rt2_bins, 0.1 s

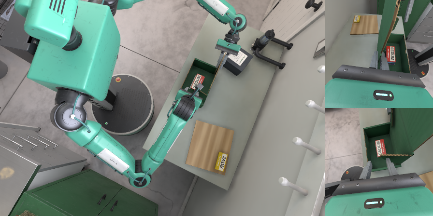R 525 -1 173, 16 61 -77, 97 -25 1, 43. L 639 163 170, -13 -82 -56, -96 24 -13, 7. Base. Camera 433 -272 1046, -4 18 -98, 98 21 0

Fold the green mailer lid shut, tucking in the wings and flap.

0 123 130 124 128 128 128 155 123 130 127 126 115 129 255 128 128 128
